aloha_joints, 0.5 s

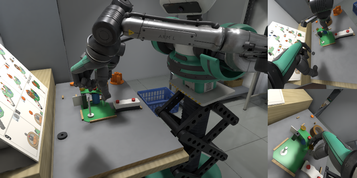R joints 130 8 -119 96 104 -99 155, 465 -49 113, 1 0 -100, 18 -98 0, 17, tips 15 32 123, 24 64 125, 6 64 125, -10 43 55, -22 42 51. L joints 128 59 -108 94 128 -66 -40, 526 199 213, 1 -1 -100, -35 94 -1, 37, tips 15 -11 113, 15 -83 114, 7 -44 74, -10 -40 66, -21 -39 60. Torso joints 212. Base. Camera 587 643 440, -33 -84 -43, -93 36 -1
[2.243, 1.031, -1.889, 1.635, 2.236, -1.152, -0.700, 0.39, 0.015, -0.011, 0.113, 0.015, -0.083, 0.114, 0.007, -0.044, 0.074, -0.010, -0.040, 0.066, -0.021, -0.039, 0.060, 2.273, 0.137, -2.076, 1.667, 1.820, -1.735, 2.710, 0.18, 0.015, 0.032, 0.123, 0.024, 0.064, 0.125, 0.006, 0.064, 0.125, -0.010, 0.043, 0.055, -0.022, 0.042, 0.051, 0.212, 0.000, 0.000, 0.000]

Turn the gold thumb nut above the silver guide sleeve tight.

[2.242, 1.031, -1.889, 1.634, 2.236, -1.152, -0.701, 0.39, 0.014, -0.011, 0.113, 0.015, -0.083, 0.114, 0.007, -0.044, 0.075, -0.010, -0.040, 0.065, -0.021, -0.039, 0.059, 2.290, 0.164, -2.069, 1.742, 1.741, -1.696, 2.610, 0.23, 0.014, 0.029, 0.123, 0.024, 0.066, 0.125, 0.006, 0.067, 0.125, -0.010, 0.043, 0.056, -0.021, 0.041, 0.051, 0.212, 0.000, 0.000, 0.000]
